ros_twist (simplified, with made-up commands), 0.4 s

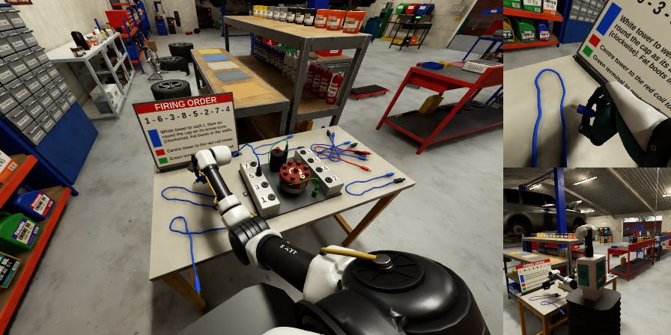R 656 -117 57, 0 19 -98, 97 22 5, 3, tips 18 34 106, 19 58 108, 7 45 63, -10 43 56, -22 41 51. Base. Head -30 42. Camera 78 -44 651, 62 -37 -69, -50 -87 1

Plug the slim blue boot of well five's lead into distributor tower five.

twist: {linear: {x: -0.039, y: -0.089, z: 0.177}, angular: {x: -0.30, y: -0.37, z: 0.54}}
gripper: {position: 0.000}
thumb: {thumb_x: 0.000, thumb_y: 0.000, thumb_z: 0.000}
index: {index_x: 0.000, index_y: 0.000, index_z: 0.000}
middle: {middle_x: 0.000, middle_y: 0.000, middle_z: 0.000}
ring: {ring_x: 0.000, ring_y: 0.000, ring_z: 0.000}
little: {little_x: 0.000, little_y: 0.000, little_z: 0.000}
cmd_vel: {linear: {x: 0.000, y: 0.000}, angular: {z: 0.000}}
head: {pan: 0.00, tilt: 0.00}
